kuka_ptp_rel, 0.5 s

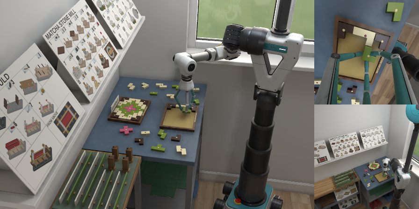R joints -56 11 59 134 -130 97 59, 50 -438 925, 1 0 -100, -4 100 0, 27, tips 0 -20 199, 17 10 199, -17 10 200. Torso joints 522. Base. Camera 1788 285 2198, -74 -39 -55, -46 89 0

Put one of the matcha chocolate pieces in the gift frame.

PTP_REL {A1 0.31, A2 0.19, A3 -0.32, A4 -0.24, A5 -0.28, A6 -0.01, A7 0.12}
GRIP(12.3)
SET_middle({middle_x -0.2, middle_y -0.2, middle_z 1.0})
